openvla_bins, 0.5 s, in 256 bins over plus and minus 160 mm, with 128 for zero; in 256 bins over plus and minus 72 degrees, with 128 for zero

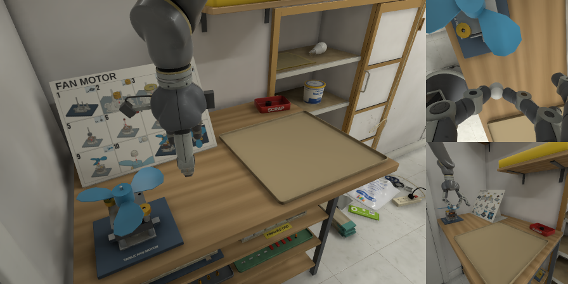R -55 39 548, 5 81 59, -14 -58 81, 17, tips 0 -22 175, 30 94 176, 0 18 177, -30 100 175. Base. Camera 488, -5 -84 -55

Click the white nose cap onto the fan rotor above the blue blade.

54 128 88 128 127 128 4 128 128 128 128 128 128 128 128 128 128 128 128 128 128 128
